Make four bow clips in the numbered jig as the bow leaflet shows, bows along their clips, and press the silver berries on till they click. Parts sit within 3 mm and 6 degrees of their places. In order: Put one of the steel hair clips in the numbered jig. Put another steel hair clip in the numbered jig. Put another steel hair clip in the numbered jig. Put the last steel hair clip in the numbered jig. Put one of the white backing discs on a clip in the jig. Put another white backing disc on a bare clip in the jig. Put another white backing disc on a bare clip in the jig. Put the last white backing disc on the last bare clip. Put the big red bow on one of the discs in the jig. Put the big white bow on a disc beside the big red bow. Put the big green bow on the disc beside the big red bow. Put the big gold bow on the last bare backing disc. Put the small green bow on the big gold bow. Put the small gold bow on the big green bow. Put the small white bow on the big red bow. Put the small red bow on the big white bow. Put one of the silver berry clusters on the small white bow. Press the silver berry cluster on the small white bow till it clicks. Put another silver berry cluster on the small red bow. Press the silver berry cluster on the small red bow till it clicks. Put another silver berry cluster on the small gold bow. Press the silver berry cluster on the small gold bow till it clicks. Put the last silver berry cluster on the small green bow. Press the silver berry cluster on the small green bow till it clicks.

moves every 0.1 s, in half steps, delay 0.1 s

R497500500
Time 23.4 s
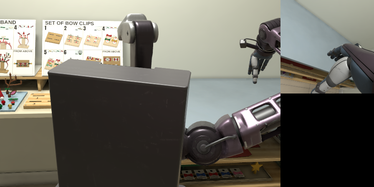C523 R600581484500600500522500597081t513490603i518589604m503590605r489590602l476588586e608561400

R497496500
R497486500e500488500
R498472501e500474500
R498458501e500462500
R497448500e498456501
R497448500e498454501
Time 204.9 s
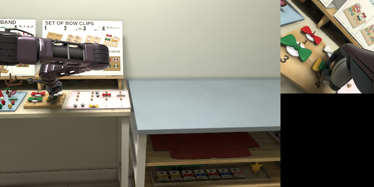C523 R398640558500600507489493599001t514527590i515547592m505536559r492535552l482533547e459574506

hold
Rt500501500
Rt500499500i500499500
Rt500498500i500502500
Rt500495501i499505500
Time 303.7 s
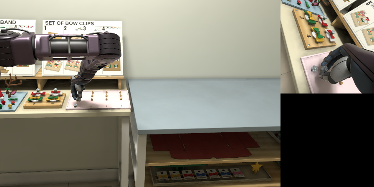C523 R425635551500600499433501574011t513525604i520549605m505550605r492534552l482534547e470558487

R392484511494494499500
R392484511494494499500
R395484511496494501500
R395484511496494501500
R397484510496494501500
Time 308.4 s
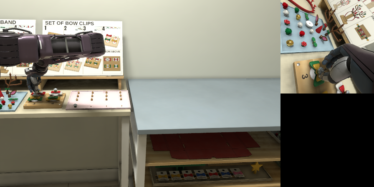C523 R379630555500600500426500568014t513526605i520553605m505552606r492534556l482533550e454565515

Rt500505500i500495500m500495500
Rt500503499i500499500m500499499
Rt500508497i499497499m500496498r500500499l501500499
Rt500501500i500498500m500499500r499500500l501500500
R497502500
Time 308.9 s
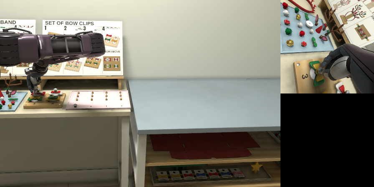C523 R379630555500600500426500568000t513535603i520548605m505546604r492534555l482533550e454565515

R498508501498500501500
R500512500
R499512498
R499512498
R499516498
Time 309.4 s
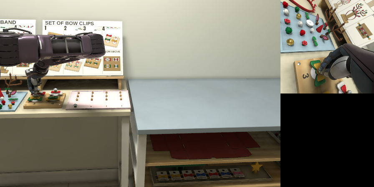C523 R379632555500600500426500568002t513532605i520547605m505546605r491534556l482533550e454566515

R499520498t499500499
R499522498
R499520498m501501501
R499520498
Rt500503499i499498499m501500500
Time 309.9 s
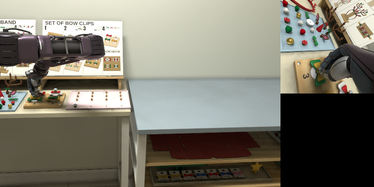C523 R378633555500600501426499568003t513531604i520546605m505546605r491534556l482533550e454567515

Rt500507498i499496499m500497499r500500498l500500499
Rl500500498
Rr501500497
Ri499497499l500501498
Rr500501498
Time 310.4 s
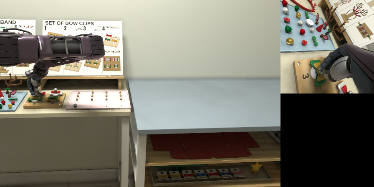C523 R378633556499600501426499568002t513531604i520546605m505547604r492534553l482533548e454567515

R499512496
R499506496496500498500
R500500497
R499494498
R499490498
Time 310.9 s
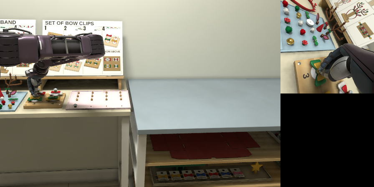C523 R379632555500600499426501568001t513533604i520546605m505547605r492534552l482534547e454566515

R499486498e503482500
R499482498t501503499r500500499l501500499
R497482500t500496502i501502501m500502501r500500502l500500501
R497488500r500500502
R497494500m500502501l500500502
